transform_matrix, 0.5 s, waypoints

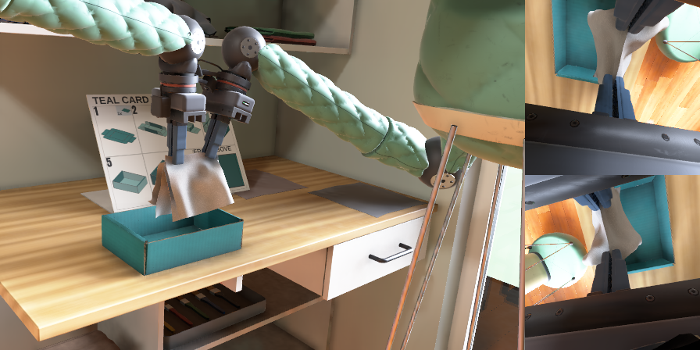R 624 -13 1008, 4 34 -94, 99 -12 0, 2. L 633 63 1004, 1 -1 -100, -99 13 -1, 4. Base. Camera -84 670 1221, 62 -74 -25, -75 -65 7
right matrix: 0.113 0.993 0.044 0.624 0.933 -0.121 0.339 -0.013 0.342 0.003 -0.940 1.008; gripper: 0.002
left matrix: -0.127 -0.992 0.005 0.633 -0.992 0.127 -0.005 0.063 0.005 -0.006 -1.000 1.004; gripper: 0.004
base: 0.000 0.000 0.000

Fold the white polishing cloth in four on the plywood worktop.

right matrix: 0.113 0.993 0.044 0.625 0.933 -0.121 0.340 -0.008 0.343 0.003 -0.940 1.007
left matrix: -0.127 -0.992 0.006 0.634 -0.992 0.127 0.000 0.068 0.000 -0.006 -1.000 1.004; gripper: 0.002
